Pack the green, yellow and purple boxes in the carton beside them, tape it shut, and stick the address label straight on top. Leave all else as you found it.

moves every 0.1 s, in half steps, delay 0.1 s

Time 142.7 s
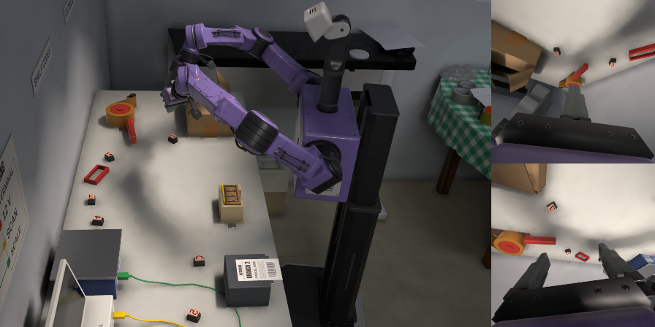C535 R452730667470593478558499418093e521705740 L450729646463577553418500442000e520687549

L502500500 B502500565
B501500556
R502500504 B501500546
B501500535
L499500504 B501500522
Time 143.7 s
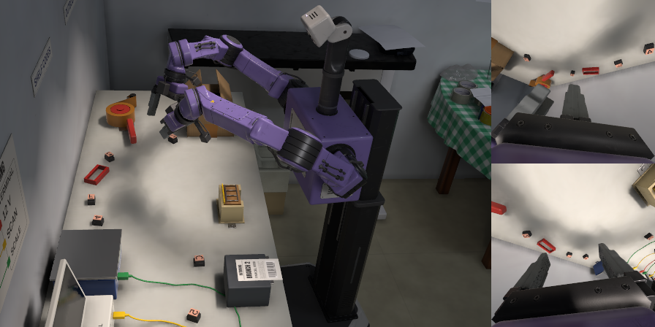C535 R447730632476593471576499435093e495705719 L451729610451577542435500424000e543687534

hold
R485514528511488498493
R469528557523478494485
R456540584532468492500
R454542587534466492492e492518499
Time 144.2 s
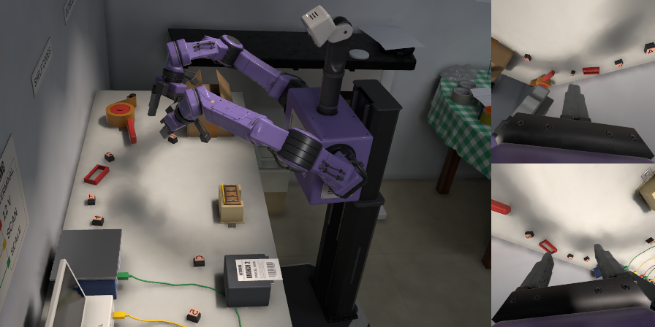C535 R445732635478594475579502439078e495705720 L451729610451576542435500424000e543687534

R453542589534466492500e491520496
R454542587536466492492e489520492
R453542589536466492500
R451540589536466492496
R451540589536466494500
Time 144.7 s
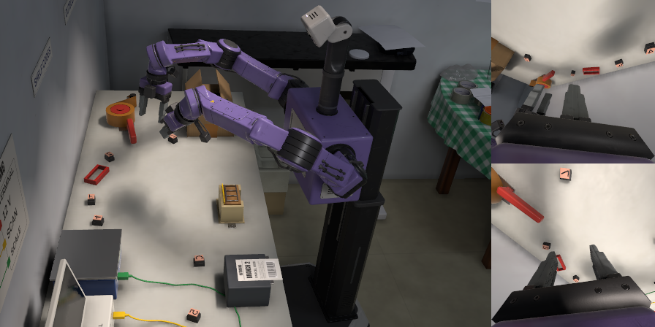C535 R435741654488599495592509463062e494709719 L451729610451577542435500424000e543687534

R451540589536466494500e486522487
R451540589536466494500
R449538588536466492500
R449538588536466492500
R449536588536466492500
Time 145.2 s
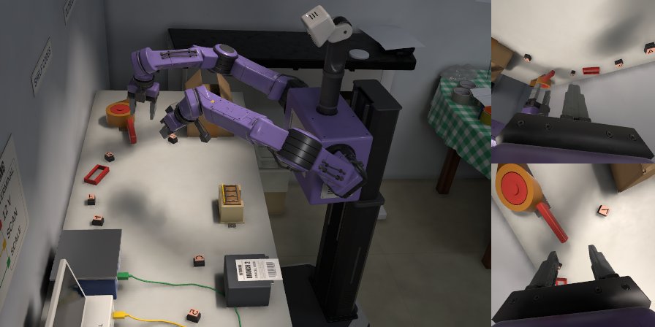C535 R424750673492598518599510490058e491713716 L451729610451577542435500424000e543687534

R449538590536466494500e487534492
R447536590536464494500e489538494
R447538588536464494500e489538494
R450534582534466494500e491534494
R465524559525478496500
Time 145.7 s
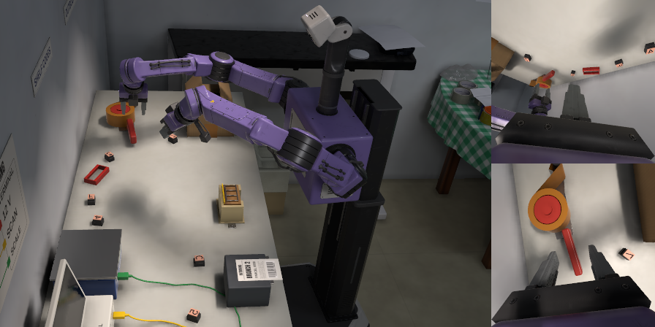C535 R413758691490591539598504517058e489720714 L451729610451577542435500424000e543687534

hold
R495502507504496501500
hold
R500500500
hold
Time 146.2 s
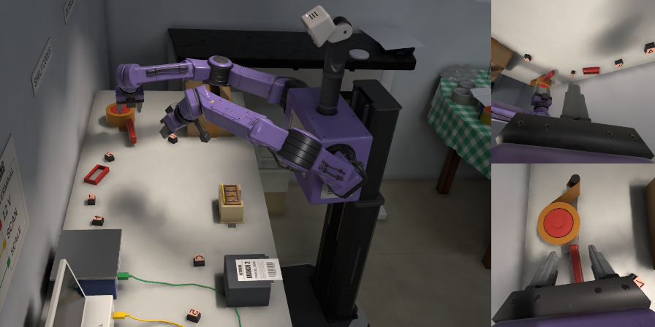C535 R409761699487587548596499528058e488723714 L451729610451577542435500424000e543687534

hold
Re504484501
Re504472499
Re505460495
Re507458493
Re508456491
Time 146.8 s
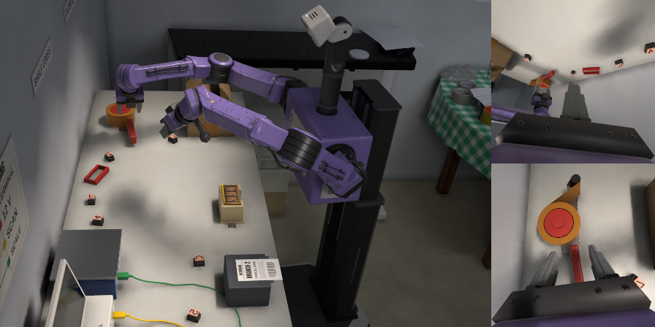C535 R409761699487587548596499528058e489719713 L451729610451577542435500424000e543687534

Re508458489
Re509458485
hold
hold
hold
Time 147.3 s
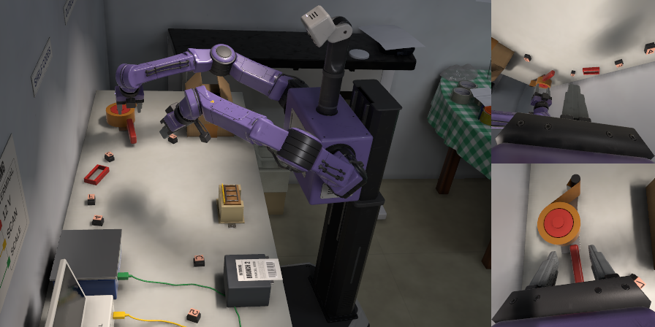C535 R409761699487587548596499528058e490711711 L451729610451577542435500424000e543687534

hold
R498532502500502502500
R496564501502502502500
R498588502
R498586502
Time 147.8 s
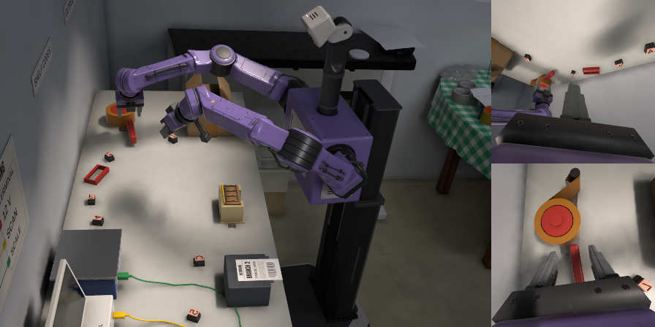C535 R408767699487587548596500527058e490712711 L451729610451577542435500424000e543687534

R500572500
R500552500
R500534500
R500518500
R500510500
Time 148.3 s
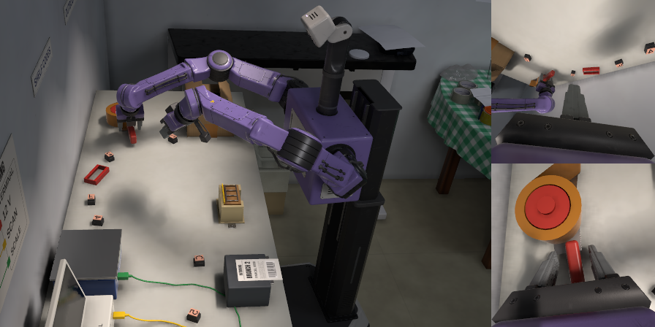C535 R408780699487586549596500527058e489717710 L451729610451577542435500424000e543687534

hold
hold
R500498500500500500460
R500498500500500500460
R500498500500500500460
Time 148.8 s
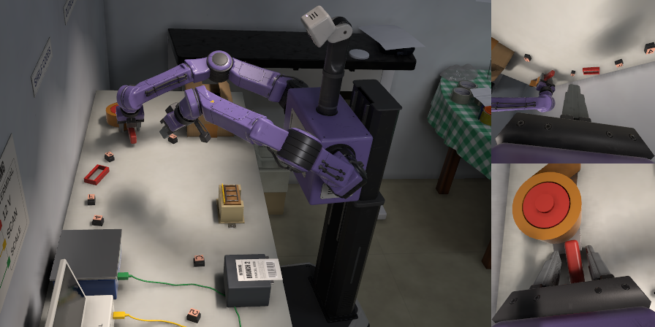C535 R408781699486586548596500527034e488717710 L451729610451577542435500424000e543687534

R500500500500500502473
R500492500
R500460500
R500420500500500500500e508474503
R502384500
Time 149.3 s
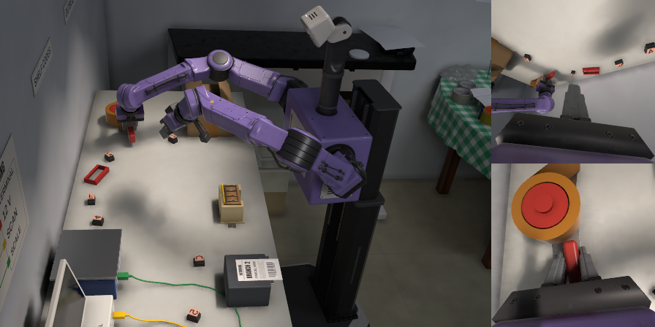C535 R408778699486587547596500527026e489716711 L451729610451577542435500424000e543687534

R502370498
R502368498
R500370498
R500372500e509462475
R502374498
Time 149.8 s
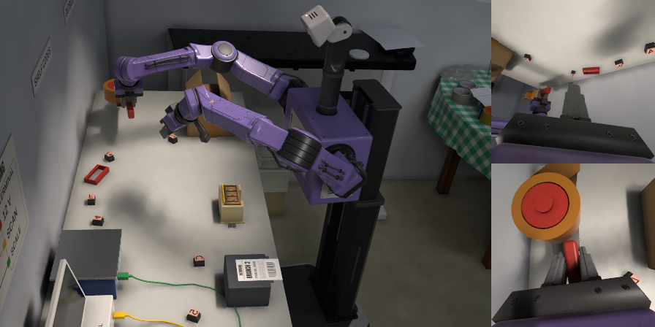C535 R408752699487587547596500527026e491707709 L451729610451577542435500424000e543687534

R502374498
R502380498
R502414500
hold
R500486500
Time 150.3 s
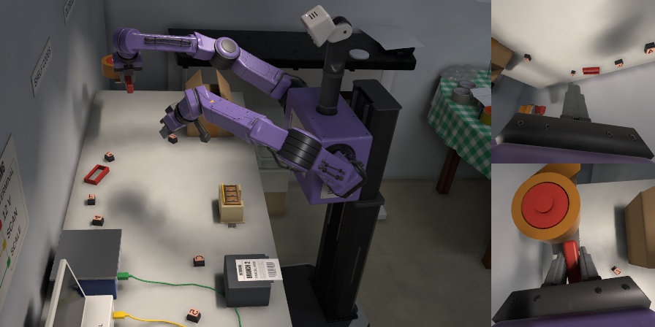C535 R408729699487587547596500527026e492700701 L451729610451577542435500424000e543687534

hold
hold
hold
B499500492
B497500477
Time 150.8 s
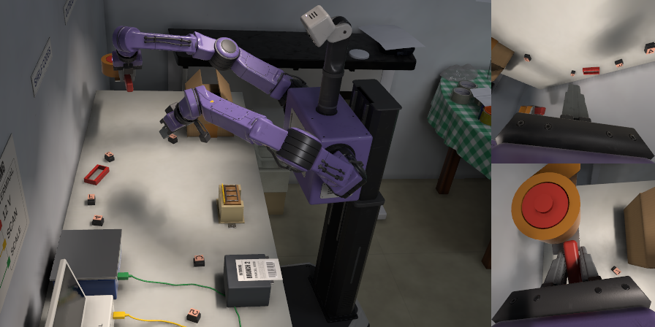C535 R408729699487587548596500527026e492700700 L451729610451577542435500424000e543687534

R503496505 L502498502 B494500459
L503498509 B492500445
R505496509 B490501434
R504496504 B489501427
R504496500504500502500 B489501425
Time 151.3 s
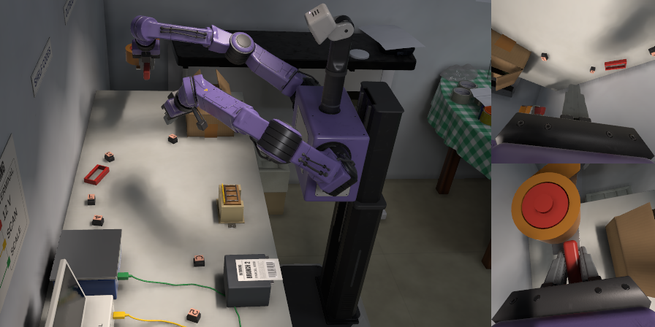C535 R425729730495587549600500510026e506700714 L452729635459577550423500436000e532687542

B490501428
B490501434
B492500444
B494500458
R497494495 B496500475
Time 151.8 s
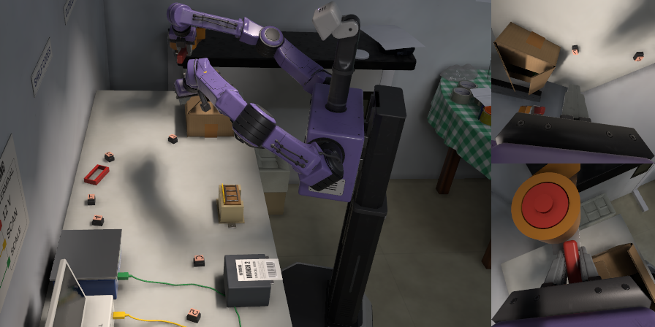C535 R456729766506587550599501487026e533700733 L460729667471577557411500455000e516687559

L497500495
R494496491 L498500492
hold
hold
hold
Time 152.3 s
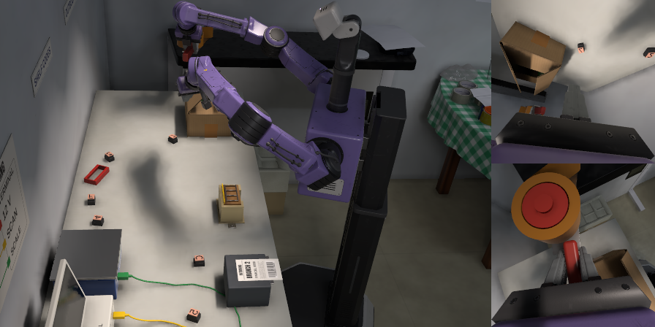C535 R460729768508586550599500484026e538700735 L462729670473577558409500458000e514687563

hold
hold
hold
R503494497495508512500 L524500535496510499539
R508490498485514522500 L548500572491522498540
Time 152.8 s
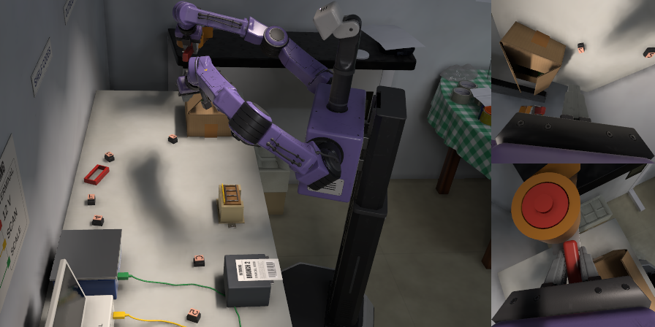C535 R460729768508587549599500484026e537700735 L462729670473577558409500458001e514687562

R512486499477520533500 L568500604489528497540
R514486505476522535500 L572502612489528499540
R513486501476522535500 L571514610491526498538e489510596
R510486498476522535500 L567530600491526498500e489518594
R507484496476522535500 L560552590493524498500e487528586
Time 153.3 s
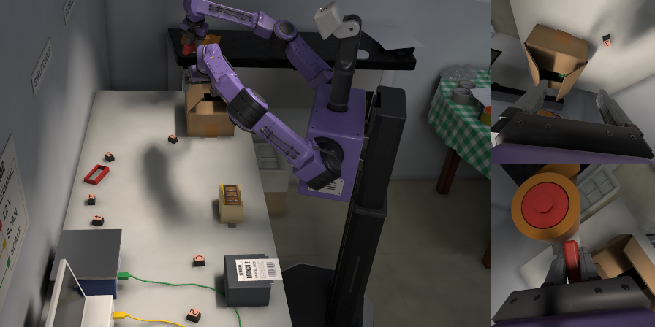C535 R462727768493594533593518468026e546697743 L475730692486582556403500476094e511686579

R508484498475522533500 L550570576493520498500e488530575
R508484498475522533500 L536580551496514499500e488530549
R508482498477522533500 L519578526498506499488e488526526
R507484496478522535500 L508568506
R507482496478522535500 L502558500502500500488
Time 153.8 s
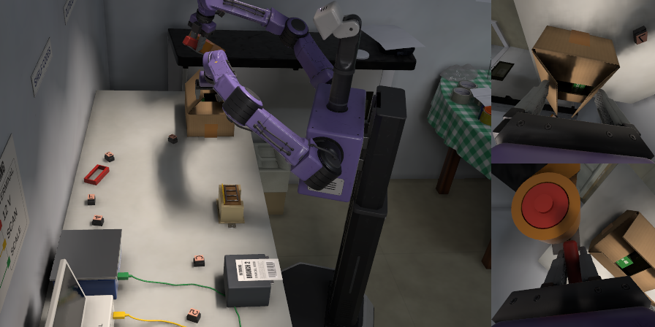C535 R463725768473595517580532448026e557697753 L483745704493584554401500487082e509692594

R510482499476520535500 L501554498
R511480503475520533500 L500552498
R512480505475520533500 L500548500
R511478503475522533500 L498542499
R511478503475522533500 L500532498
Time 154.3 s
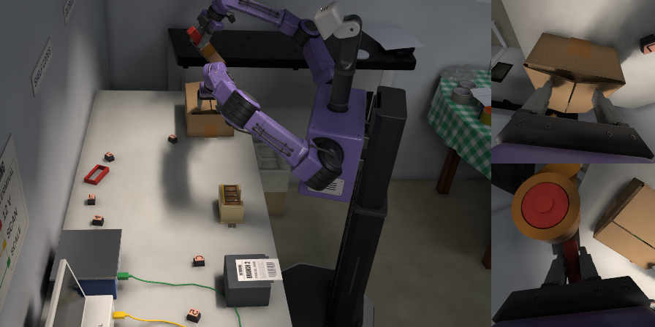C535 R465721768452587505561538430026e569701762 L483754704493583555401500487076e507695594

R511478503475522533500
R510478506475522533500
R509480504475522533500
R509482504475522533500
R507484502476522535500
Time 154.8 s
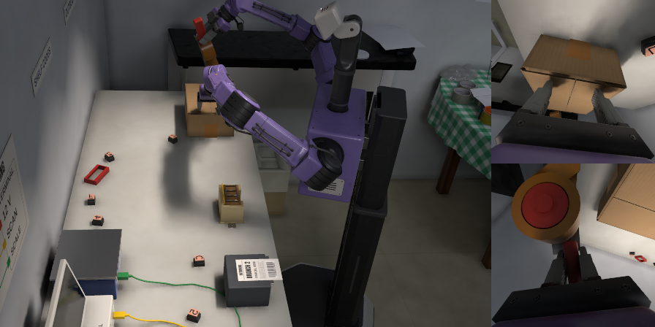C535 R468717769432573499539535415026e581708768 L483756704493583555401500487076e507695594

R507486502476522535500
R506490500475522533500
R509498496478520528500
R512512489482516525500
R511536477488510518500
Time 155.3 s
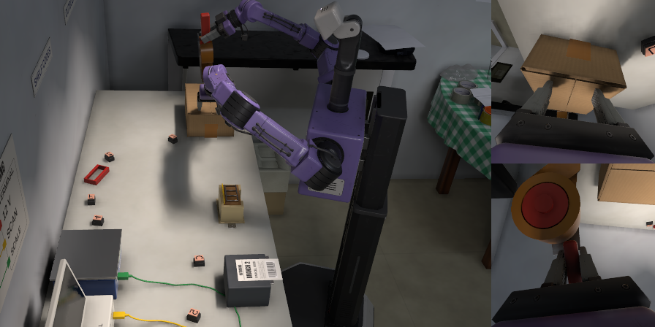C535 R470715769416555500517525405026e591718771 L483756704493583555401500487076e507695594

R508554467
R505548472498500500500
hold
hold
hold
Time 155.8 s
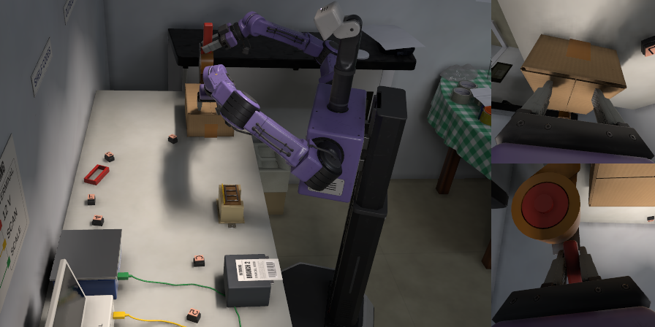C535 R471723764413550500513521403026e597725772 L483756704493583555401500487076e507695594

R498498500
hold
hold
hold
R496498501
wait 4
R501496489501500504500
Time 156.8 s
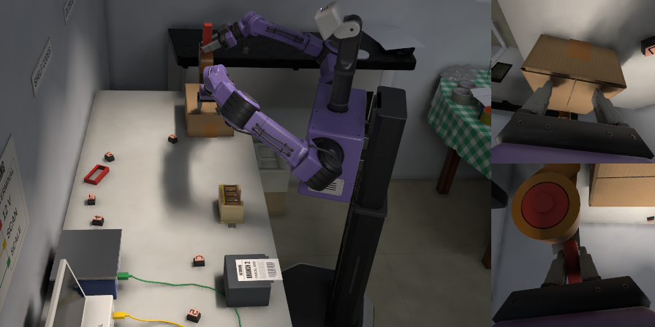C535 R471723765414550500513521403026e597725772 L483756704493583555401500487076e507695594

R505492478
R505492470499502504500
R505496470
R503500470
R503500470
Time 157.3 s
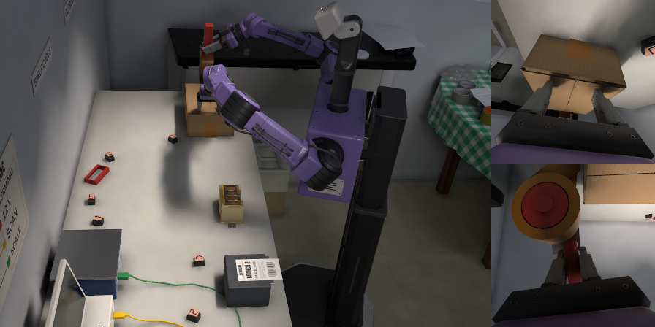C535 R472722760413549500512521403026e597725772 L483756704493583555401500487076e507695594

R501500471
R502498468500498500500
R502486467502498500500
R501474465504498501500
R501462465504500501500
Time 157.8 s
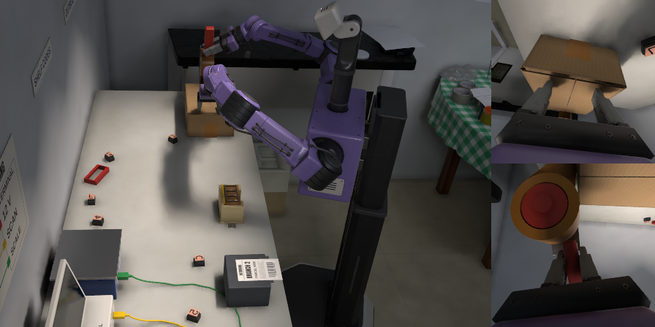C535 R473721755412548503512527404026e597725772 L483756704493583555401500487076e507695594

R501458465507500502500
R503460464506500500500
R503462464506498500500
R502470460509498502500
R504480458509498502500
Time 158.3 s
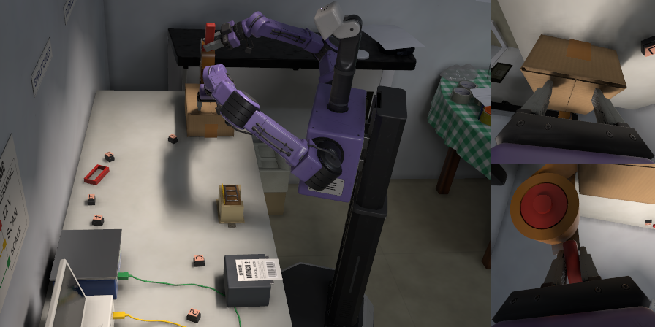C535 R473714749412546509511538408026e595720772 L483756704493583555401500487076e507695594

R503490456511500501500e487492499
R504496458511500501500
R502502458513500501500
R502504458513498501500
R503504454508498500500
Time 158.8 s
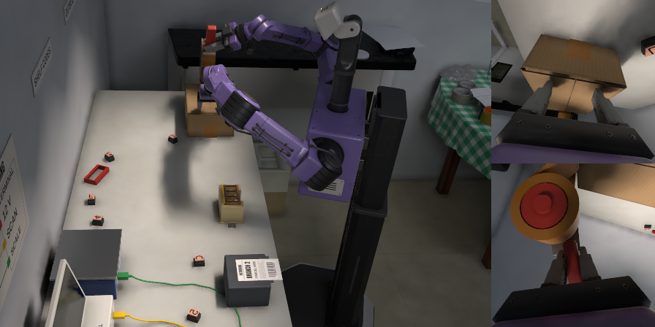C535 R474711741411543514510550414026e592718771 L483756704493583555401500487076e507695594

R502506452504500501500
R502508450500500500500
R502510452500500500500
R502510452502500500500
R502510452502500500500 L500512498498500499496
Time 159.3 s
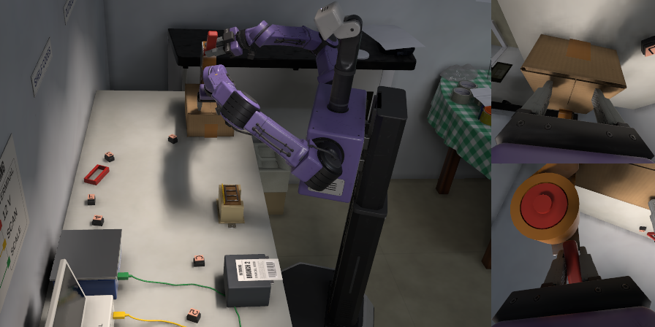C535 R476712731410541516510555417026e589714770 L483756704493583555401500487076e507695594

R502512450502500500500 L495494497499502496500
R501512448502500500500 L491478496502506491483
R503514446504500499500 L483472496508512483500
R505514445502500500500 L474474496516516475485
R506514443502498500500 L466488496521518470500
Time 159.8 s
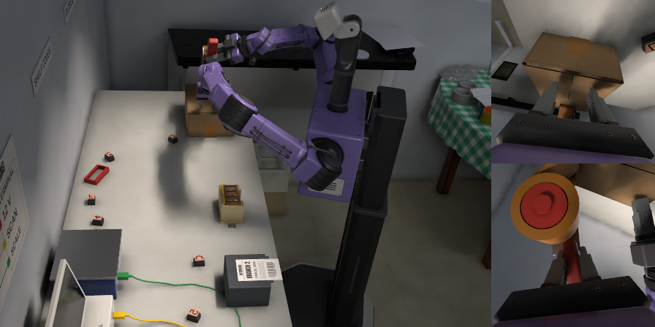C535 R477713720410540519509559420026e585708768 L481752704500582558401506491042e505697593

R505514445502498500500 L462494497525520467484
R502514444502498500500 L460498498525520467500
R503514446502500500500 L460496496525520467484
R504514443502500500500 L460496496525520467500
R506514445502500500500 L462498495525520467492
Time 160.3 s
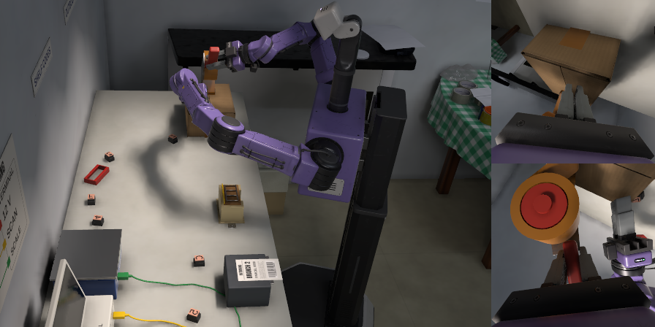C535 R478714709410538521509564424026e580700764 L474751703527568569405529509008e498714591

R506514445502500500500e466468474 L468506496522518472500
R505514445502500500500 L474514496517514477500
R505516445502500500500 L485524500
R505518445502500500500 L492528500504504493500
R506518445502500500500 L498524500
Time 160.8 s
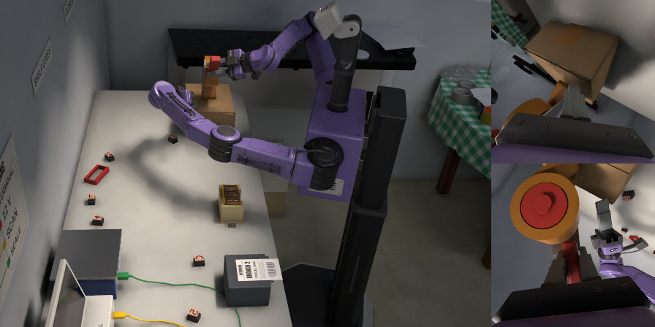C535 R480716697410536524508569428026e573692757 L468753702545552572413543524000e497727598

R505518445502500500500
R505518445502500500500
R503518446502500500500
R503518446502500500500e467474453
R503518446502498500500
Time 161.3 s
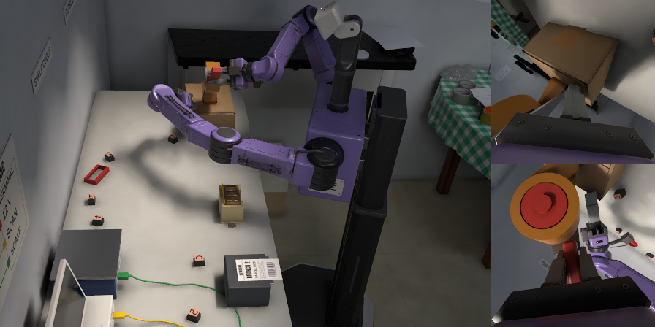C535 R481718686409533526507574434026e566683747 L468755702546551573413543524000e497729599

R503518446502498500500
R505518445502500500500
R505518445502500500500
R505518445502500500500
R503518448502500500500e475484444
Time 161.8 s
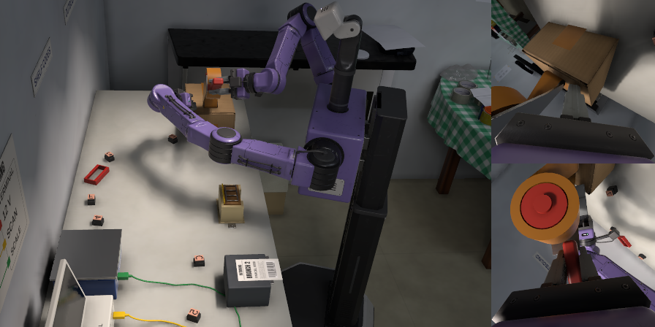C535 R483720674409530529507579440026e561676734 L468755702546551573413543524000e497729599

R503516448500500500500
R504514450500500500500
R502512452500500500500
R502504458500500498500
R501496465
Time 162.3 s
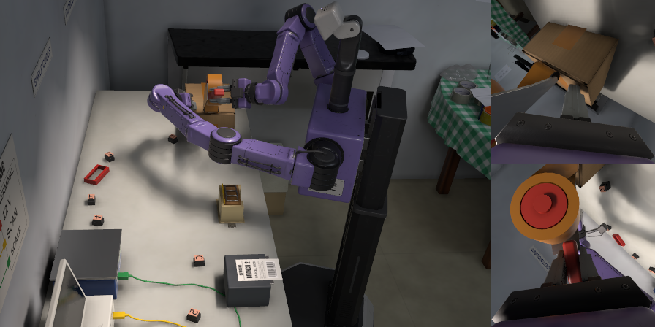C535 R484722663409527530506583444026e557672721 L468755702546551573413543524000e497729599

R502498468498500499500
R502504477
R500516492e488502485
R499522511
R496522524
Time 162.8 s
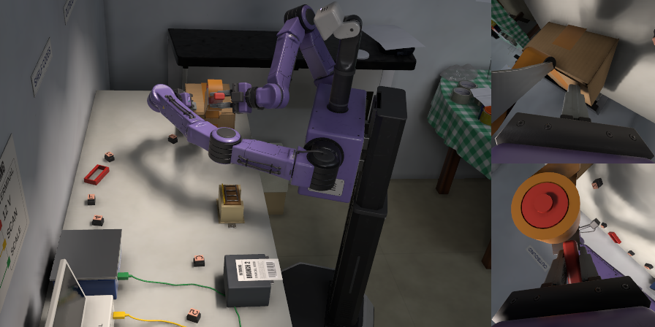C535 R485724658409529530507582443026e556671714 L468754702546551573413543524000e497729599

R497518528
R497524521
R498532515
R499540511
R498538509
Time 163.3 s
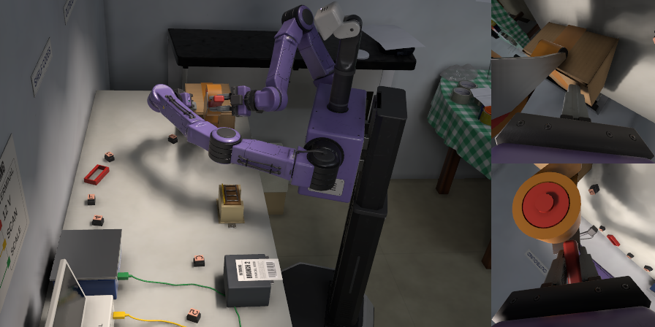C535 R484730662409530529507580440026e554673717 L468755702546551573413543524000e497729599

R495518522500500500500e494510518
R495494536489500499500e506514556
R493474551479500497500
R494468557477502498500
R492466556477502498500
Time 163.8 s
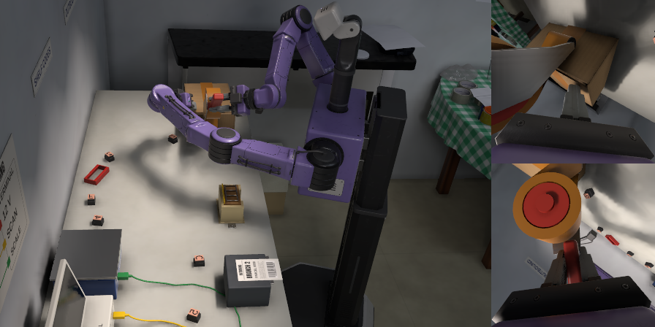C535 R484731667409535524509572431026e554675724 L468754702546551573413543524000e497729599

R494470547479502499500
R497478513487502499500
R502488475
R505494439e478474438
R505496424
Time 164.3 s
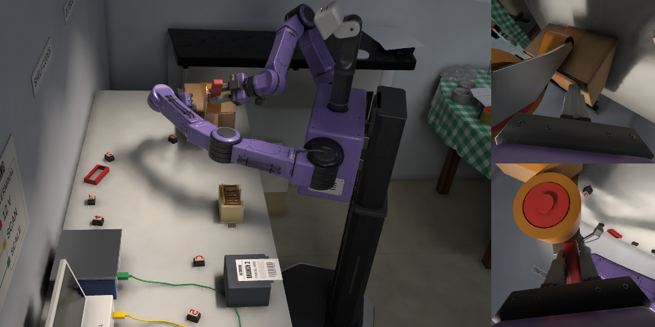C535 R483726670410539520509562422026e559678735 L468755702546551573413543524000e497729598

R504498445502498501500
hold
hold
hold
hold
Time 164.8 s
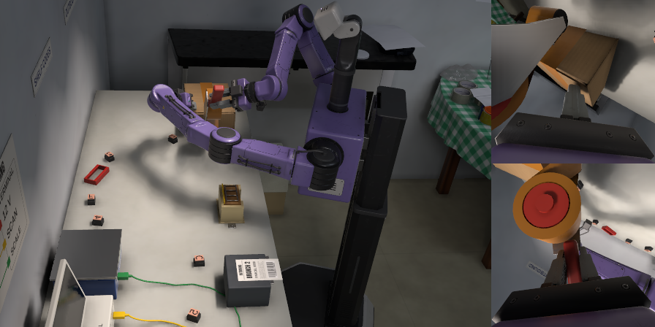C535 R484726661410539520510562422026e556675726 L468755702546551573413543524000e497729599

R500460498 L483466490
R501424498 L471430474
R502398514505502497500e533492525 L472412439e494464460
R505408536509504494500 L494424404
R503438569515506486500 L507446376
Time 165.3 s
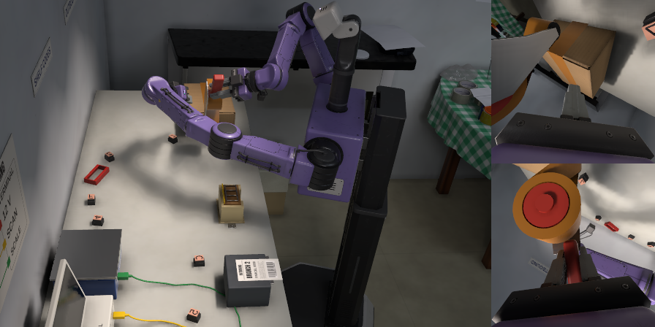C535 R484715663411540521510563423026e559674727 L464745697545552573413543524000e498725599

R500468597522510480500 L515458366
R499490616525510475500e528524561 L519464363
R501500626527512475500e526528561 L521464365
R503502625527512475500e524532560 L521464365
R504502619525512477500 L521466371
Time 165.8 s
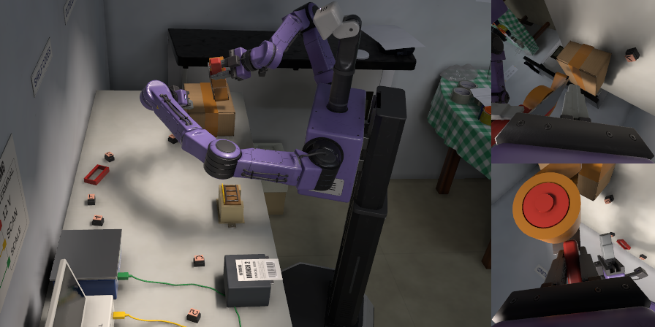C535 R484709684419549533516571432026e565677739 L467736669545552573413543523000e497721569

R502502582518508483500 L515476407500502500500
R501500543 L510488450
hold
hold
hold
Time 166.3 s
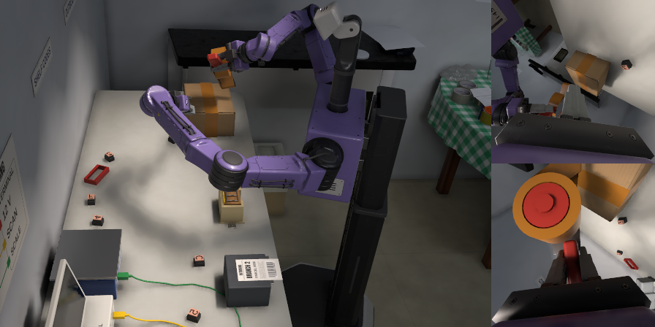C535 R484710697426553541520576438026e569681746 L469732654545552573413543524000e501720554

R502498500
hold
R504498499 L502498500
R506498499 L502498500
hold
R504496499
hold
